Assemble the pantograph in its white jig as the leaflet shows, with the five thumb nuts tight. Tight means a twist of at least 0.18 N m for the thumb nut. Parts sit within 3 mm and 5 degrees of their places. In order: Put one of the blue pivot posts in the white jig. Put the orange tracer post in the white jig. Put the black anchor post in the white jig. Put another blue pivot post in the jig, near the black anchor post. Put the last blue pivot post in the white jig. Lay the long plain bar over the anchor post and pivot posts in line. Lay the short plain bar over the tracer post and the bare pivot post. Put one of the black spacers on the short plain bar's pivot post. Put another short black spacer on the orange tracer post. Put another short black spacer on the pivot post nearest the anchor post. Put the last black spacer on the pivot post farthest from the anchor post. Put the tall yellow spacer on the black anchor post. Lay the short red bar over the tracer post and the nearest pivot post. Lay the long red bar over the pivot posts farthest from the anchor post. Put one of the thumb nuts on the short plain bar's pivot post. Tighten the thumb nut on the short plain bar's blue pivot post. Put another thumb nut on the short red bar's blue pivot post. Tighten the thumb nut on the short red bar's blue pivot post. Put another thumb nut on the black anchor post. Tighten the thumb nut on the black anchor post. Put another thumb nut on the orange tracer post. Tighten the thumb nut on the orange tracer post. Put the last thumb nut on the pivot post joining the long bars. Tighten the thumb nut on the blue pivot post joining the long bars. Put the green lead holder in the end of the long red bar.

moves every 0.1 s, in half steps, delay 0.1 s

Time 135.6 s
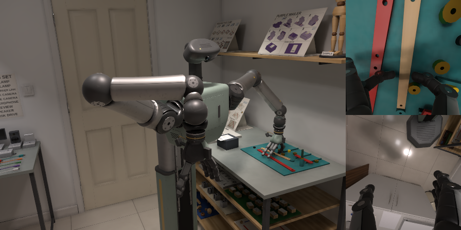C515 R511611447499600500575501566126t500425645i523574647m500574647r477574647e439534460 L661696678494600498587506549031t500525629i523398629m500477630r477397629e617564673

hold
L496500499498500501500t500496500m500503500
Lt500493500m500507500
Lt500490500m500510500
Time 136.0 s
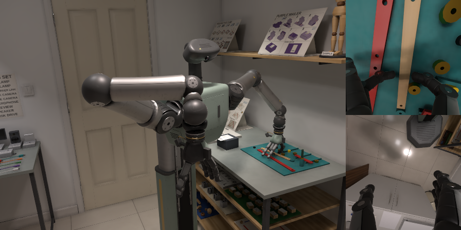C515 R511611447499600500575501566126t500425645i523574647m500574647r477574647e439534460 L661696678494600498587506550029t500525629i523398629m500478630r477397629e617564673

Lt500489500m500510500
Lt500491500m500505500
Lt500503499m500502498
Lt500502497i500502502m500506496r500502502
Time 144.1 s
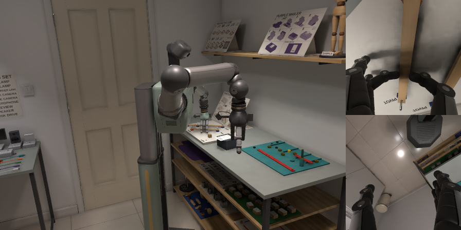C515 R562611526500600499520501598126t500425645i523574647m500574647r477574647e498534492 L559688808505600494529504596017t500520629i523422645m500485631r477422645e515566770

Lt500507500i500486492m500491499r500481489
Lt500509500i500487492m500490499r500485490
Lt500506500i500489492m500493500r500488491
Lt500503500i500491493m500496500r500495496
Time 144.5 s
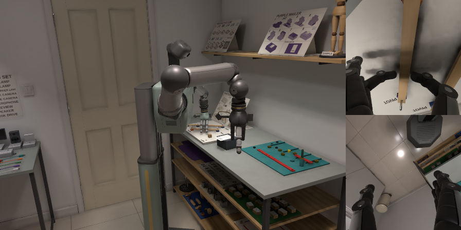C515 R562611526500600499520501598126t500425645i523574647m500574647r477574647e498534492 L559688808505600494529504596030t500525629i523408637m500478630r477404635e515566770

Li500493494r500497498
Lr500496496
Li500497498r500497497
L497496499m500499500
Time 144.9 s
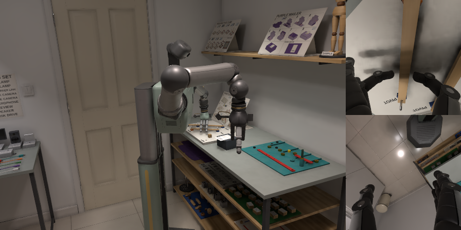C515 R562611526500600499520501598126t500425645i523574647m500574647r477574647e498534492 L559688808505600494529504596037t500528629i523399630m500474631r477400632e515566770

L497484499t500502500m500498500
L497472499r500499499
L497464499
L499464498t500501500
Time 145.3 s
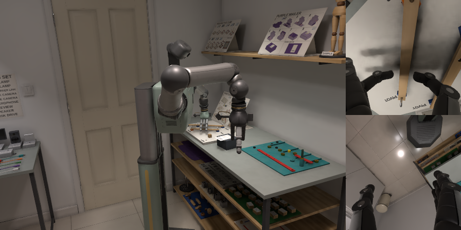C515 R562611526500600499520501598126t500425645i523574647m500574647r477574647e498534492 L559685808505600494529504596039t500529629i523397629m500472631r477398629e513563770

L499476498e489496499
hold
hold
hold
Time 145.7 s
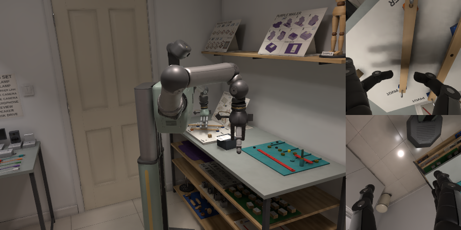C515 R562611526500600499520501598126t500425645i523574647m500574647r477574647e498534492 L559681808505600494529504596040t500530629i523397629m500472631r477398629e511563770

L512474479t500497500m500502500
L530454456t500495500m500505500
L546456434501500502500t500496499i500501501m500505498r500501501
L558472420t500499500i500500499m500501500r500499500
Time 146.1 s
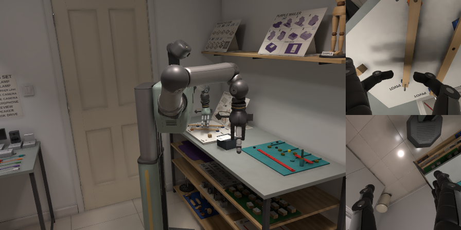C515 R562611526500600499520501598126t500425645i523574647m500574647r477574647e498534492 L563675802505600494529504596035t500527629i523397629m500475631r477398629e509560769

L566484413501502502500m500501500
L566492413t500497499i500501501m500507498r500503502
L565494411501500502500t500500501i500498498m500501500r500501501
L563496412501500502500t500499500m500501500r500499499
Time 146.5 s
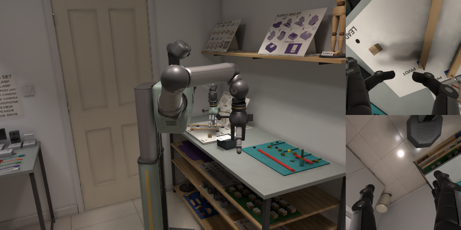C515 R563611526500600499520501598126t500425645i523574647m500574647r477574647e498534492 L578673783503600495529504596029t500526628i523401632m500479629r477400632e515562770

L563496412501500502500t500499501i500497497m500497502r500497497
L565498411501500502500t500499500i500496497r500497497
L567498410r500497497
L565498411501502502500i500497497
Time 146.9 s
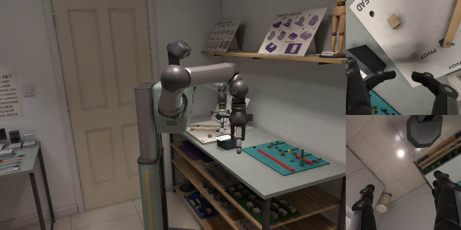C515 R562611526500600499520501598126t500425645i523574647m500574647r477574647e498534492 L593672764502600495529504596030t500525629i523399631m500477631r477401632e526570770

L565498411i500499499
L565498411501500502500
L565500411501500502500
L563502412r500496496
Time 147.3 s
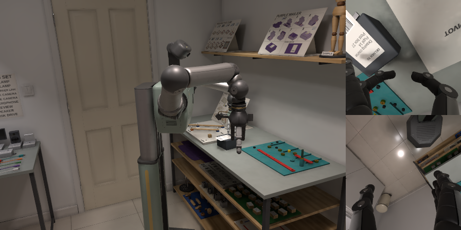C515 R562611526500600499520501598126t500425645i523574647m500574647r477574647e497534492 L608672745501600496529504596031t500525629i523397629m500477631r477400632e543580766

L565506411503500501500e588542460
L565510411e592528453
L566514413501502502500e593520444
L559526417e584510443
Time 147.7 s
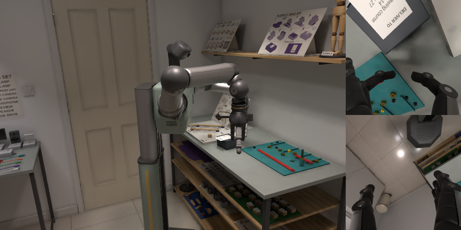C515 R562611526500600499520501598126t500425645i523574647m500574647r477574647e497534492 L622675726499600497530503595031t500525629i523397629m500477631r477400631e562587757

L550544429e574506444
L541554444502500499500e562514446
L522554465e538520462
L506548485
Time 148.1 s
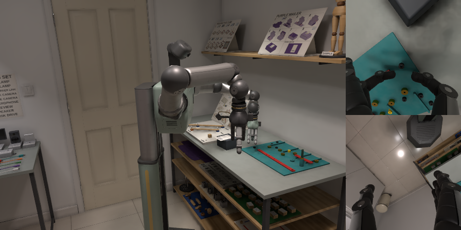C515 R563611525500600499520501598126t500425645i523574647m500574647r477574647e497534492 L633685712498600498530503595031t500525629i523397629m500477631r477400631e574590746

L499526498
hold
hold
L498498501500500500500
